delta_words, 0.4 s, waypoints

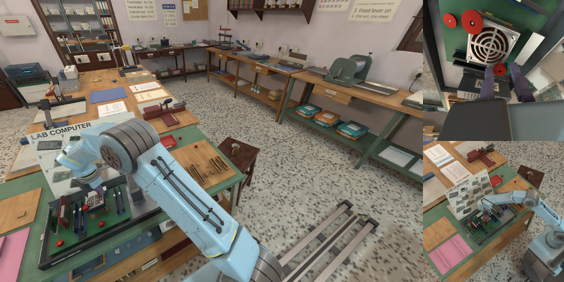R -441 567 400, 0 100 1, -89 -1 46, 27. Base. Camera 667, 0 62 79, 100 0 0

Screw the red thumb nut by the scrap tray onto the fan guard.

R left 1 down 1 away 2 ccw 6 B500500500
